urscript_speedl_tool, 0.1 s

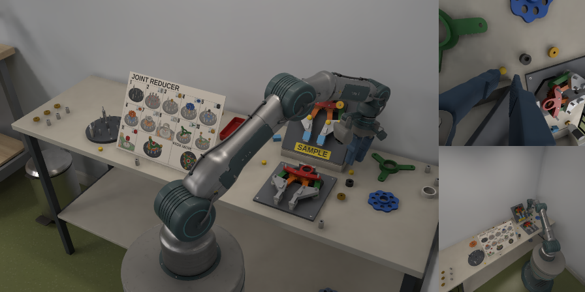R 398 997 1258, -20 97 -12, -84 -23 -48, 23. Base. Camera 1911, -3 59 81, 100 5 0

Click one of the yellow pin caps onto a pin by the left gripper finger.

speedl(in_tool([0.013, -0.018, 0.070, 0.00, 0.00, 0.00]), a=5)
rq_move(188)
set_base([0.000, 0.000, 0.00])
